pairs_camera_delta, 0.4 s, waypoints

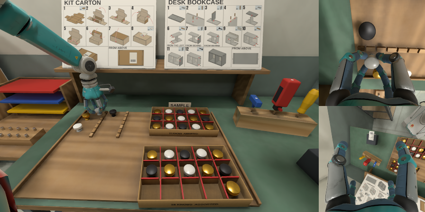R 287 -255 99, 42 78 47, -72 -3 69, 126, tips 0 -73 123, 72 0 123, 0 72 123, -72 0 123. L -294 18 637, 1 84 54, 71 37 -60, 30, tips 0 21 123, 22 0 123, 0 -22 123, -21 0 123. Base. Head 37 32. Camera 405, 0 -85 -53

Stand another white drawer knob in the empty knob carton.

R: position x=+0 y=+0 z=+0 | L: position x=+14 y=-18 z=-26 rotation rx=-0.1 ry=+0.0 rz=+0.0 grip=-15 thumb thumb_x=+0 thumb_y=-5 thumb_z=-2 index index_x=-6 index_y=+0 index_z=-2 middle middle_x=+0 middle_y=+7 middle_z=-3 ring ring_x=+6 ring_y=+0 ring_z=-2
